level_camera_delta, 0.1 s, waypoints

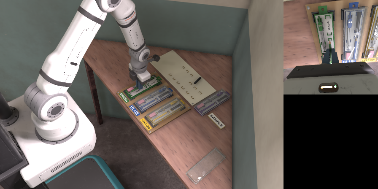R -13 1098 887, 0 100 0, 56 0 -83, 6. Base. Camera 1151, 0 80 61, 100 0 0

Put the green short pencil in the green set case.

R496504497500500500494 B499500500
